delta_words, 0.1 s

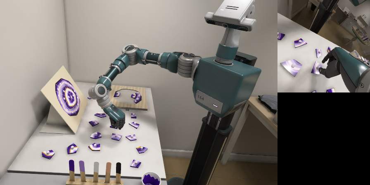R -50 642 801, 0 100 1, 97 0 -26, 8, tips 15 30 125, 15 64 125, 7 43 74, -10 40 66, -21 39 60. Base. Camera 1512, 5 47 88, 99 -10 0

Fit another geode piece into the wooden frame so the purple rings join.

R left 3 down 15 near 10 ccw 2 open 1t500500500i500499500m499500499r500500500l500500500 B500500500
